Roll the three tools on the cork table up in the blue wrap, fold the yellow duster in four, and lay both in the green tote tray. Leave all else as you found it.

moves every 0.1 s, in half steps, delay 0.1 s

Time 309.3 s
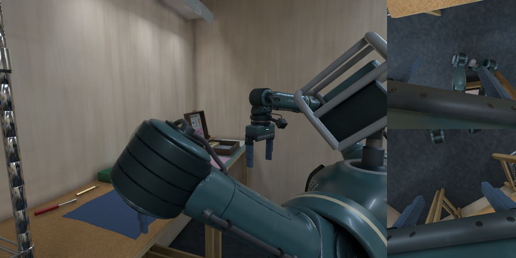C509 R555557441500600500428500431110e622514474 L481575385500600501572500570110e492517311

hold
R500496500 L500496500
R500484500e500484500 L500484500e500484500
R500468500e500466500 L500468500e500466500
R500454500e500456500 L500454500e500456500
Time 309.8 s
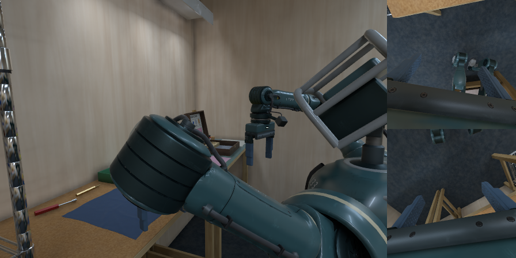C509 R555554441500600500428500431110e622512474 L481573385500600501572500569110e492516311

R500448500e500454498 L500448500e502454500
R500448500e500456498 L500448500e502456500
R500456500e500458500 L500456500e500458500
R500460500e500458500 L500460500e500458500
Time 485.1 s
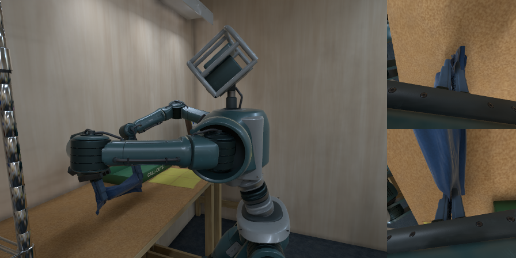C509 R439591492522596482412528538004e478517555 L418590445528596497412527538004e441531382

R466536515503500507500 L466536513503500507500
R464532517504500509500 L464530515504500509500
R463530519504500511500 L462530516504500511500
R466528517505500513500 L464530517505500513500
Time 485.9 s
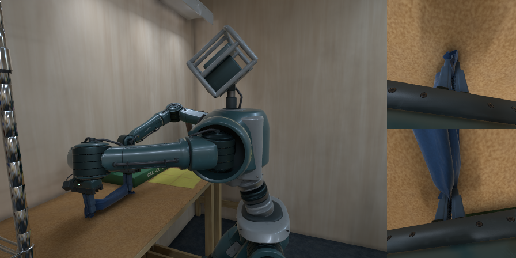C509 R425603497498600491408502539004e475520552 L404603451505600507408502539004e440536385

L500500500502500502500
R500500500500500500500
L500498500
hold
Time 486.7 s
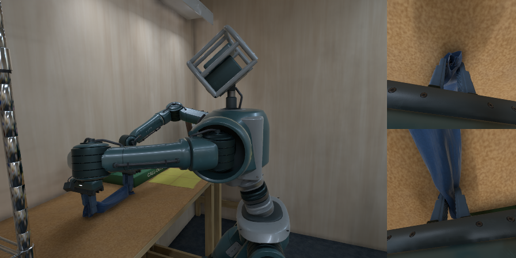C509 R425603498497600492408500540019e476519552 L403603451503600508408499539025e440536383

R502466498500500500511 L502464498500500500506
R504450499 L506446499
R509442504500500500504 L513440505500500500503
R523450527502496500500 L535452526498494500500
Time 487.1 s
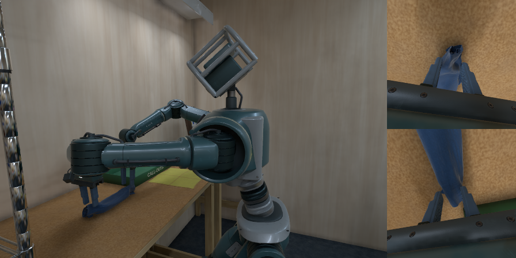C509 R425595498496600492408500540038e477516553 L404594451503600508408499539039e440533383

R540466552502490498504 L561470550498490500504
R555480575502486498500e558482564 L578482566498488500500
R563490587502484498503e570488572 L586488574496486499503
R566492592502484498500e578496574 L590492577496484499500
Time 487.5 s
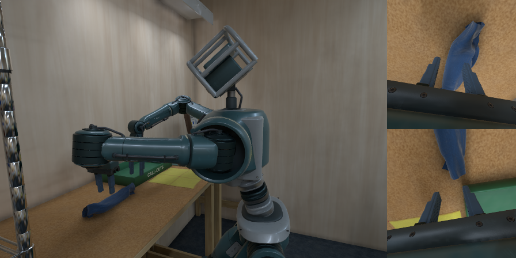C509 R435588510497600493405499532045e486511562 L418588462502600507405500532046e440528386

R566494592502484498503e583504571 L592494577498484502503
R566494592502486498500e588512566 L590494575498484502500
R563494587502486498500e586514555 L585492571498486500500
R547496565502490498500 L564494553500490500500
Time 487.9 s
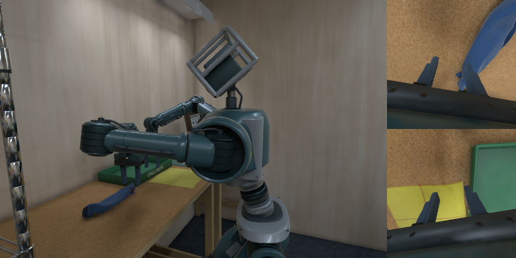C509 R449587530498600494402499521048e504512578 L437586479501600504402500521049e439525399

R527498538502494498500 L538498531500494500500
R511498515 L514500511
hold
R500500500 L500500500
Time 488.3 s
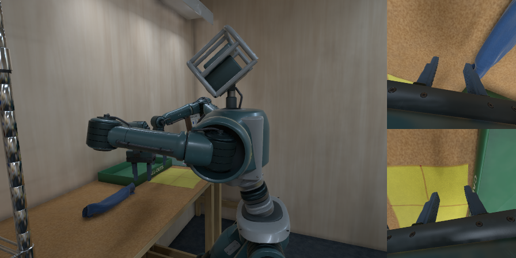C509 R454586537499600495401499517048e514514583 L445586485500600504401500517049e439524408

hold
L500500500
B498496495
B496489487
B493481477
B490474470
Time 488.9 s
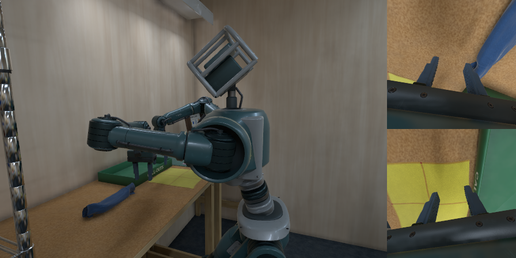C509 R457586540499600496402500519048e517513585 L446586488501600505402500519049e439524411

B488470465
B487469463
B487470463
B488472467
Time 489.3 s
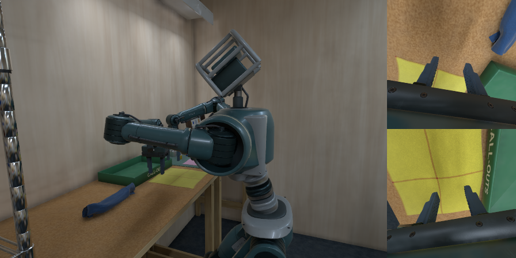C509 R473586559498600496404500529048e538514598 L458585508501600504404500529049e443524432

B490477472
B493483480
B497491489
hold
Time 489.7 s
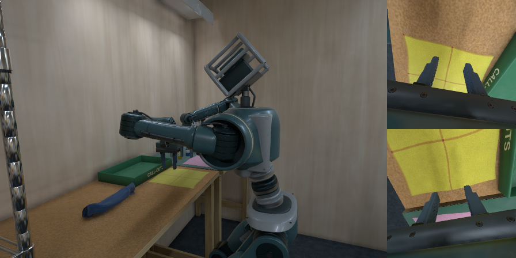C509 R490586574498600496407500537048e557514606 L469585524501600504407500537049e448524449

hold
hold
hold
hold
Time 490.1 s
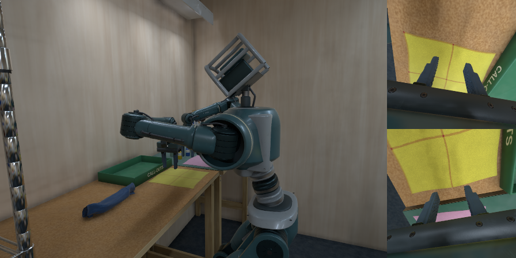C509 R490586574498600496407500537048e558514607 L470585524501600504407500537049e448524450

R502530500 L500530502
R502560500e492536509 L497560503
R502572502e488540508 L497570505
R502566502500502500500e491532506 L499564504500502500500
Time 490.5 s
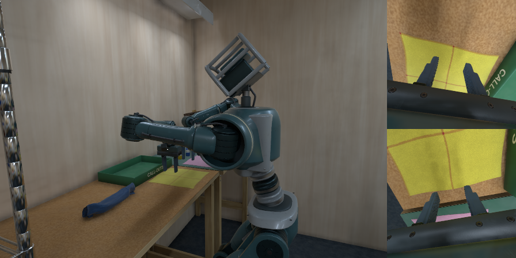C509 R491590574498600496407500537048e557517608 L470590525501600504407500537049e448527451

R502556500e487522501 L500556502
R502548500 L500550500
R500534500 L500536500
R500520500 L500520500
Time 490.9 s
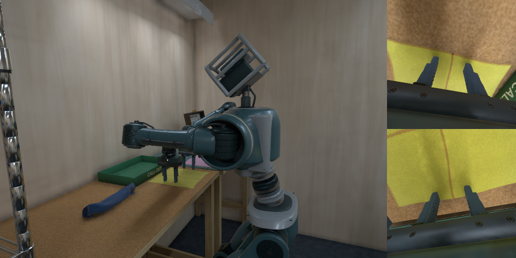C509 R491605574498600496408500538048e555522608 L469604526502600504408500538049e448534453

R500510500 L500508500
R500510500500500500490 L500508500500500500490
R502510498500500500490 L502508500
R504510499500500500490e505512503 L504508499500500498490
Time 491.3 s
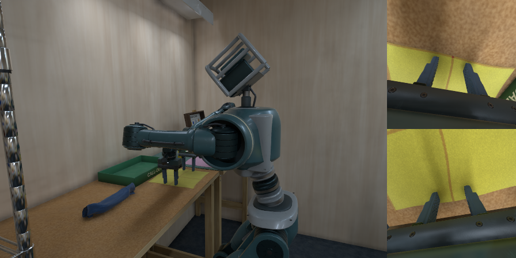C509 R491607574498600496408500538047e554523608 L469606525501600504408499538047e448535453

R504510501500500500490 L502508498500500498490
R504508499500500500490 L504508499498500500490
R506508499500500500490 L505508497498500500490
R509510498498500500500 L507508497500500500490
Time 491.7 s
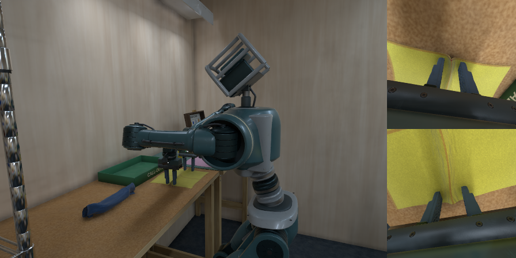C509 R491607574498600497407500538038e554524609 L470606525501600504408500538028e448535453

R509510498 L505508497500500500490
R506508499500500500490 L505508497498500498491
R506510499500500500490 L505508497498500498495
R506510499500500500490
